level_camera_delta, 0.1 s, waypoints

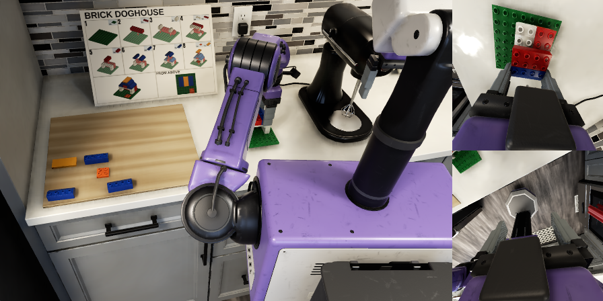R 392 469 702, 0 100 0, 100 0 4, 94. L 166 728 927, 0 100 0, -26 0 97, 63. Base. Camera 795, 5 69 72, 100 -7 0

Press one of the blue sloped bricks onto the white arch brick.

R500500499 L474472482500513501512 B500500500
